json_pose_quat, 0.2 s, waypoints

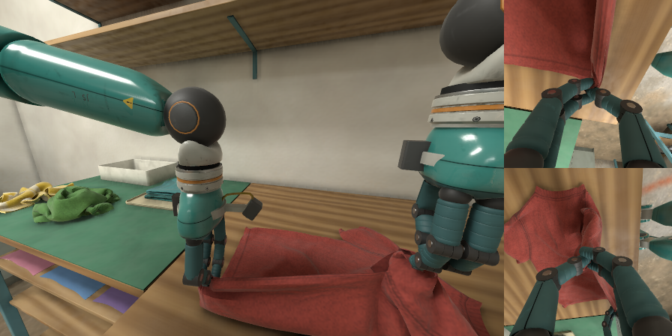R 414 -120 141, 1 -1 -100, -99 16 -1, 0, tips 0 -5 144, 12 -4 143, -12 4 146. L 382 159 62, 0 0 -100, -98 -17 0, 0, tips 0 6 143, 12 0 145, -12 3 143. Base. Head 18 14. Camera 197 28 288, 92 29 -24, 30 -95 0
{"right": {"position": [0.414, -0.120, 0.141], "rotation": [0.001, -0.647, 0.762, -0.004], "gripper": 0.000, "thumb": [0.000, -0.005, 0.144], "index": [0.012, -0.004, 0.143], "middle": [-0.012, 0.004, 0.146]}, "left": {"position": [0.382, 0.159, 0.062], "rotation": [0.001, -0.766, 0.642, 0.002], "gripper": 0.000, "thumb": [0.000, 0.006, 0.143], "index": [0.012, 0.000, 0.145], "middle": [-0.012, 0.003, 0.143]}, "base": [0.000, 0.000, 0.000], "head": [0.305, 0.247]}

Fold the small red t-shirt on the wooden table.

{"right": {"position": [0.396, -0.119, 0.155], "rotation": [0.001, -0.617, 0.787, -0.004], "thumb": [0.000, 0.017, 0.130], "index": [0.012, -0.016, 0.136], "middle": [-0.012, -0.016, 0.135]}, "left": {"position": [0.375, 0.160, 0.065], "rotation": [0.000, -0.766, 0.642, 0.003], "thumb": [0.000, -0.015, 0.130], "index": [0.012, 0.017, 0.135], "middle": [-0.012, 0.016, 0.135]}}
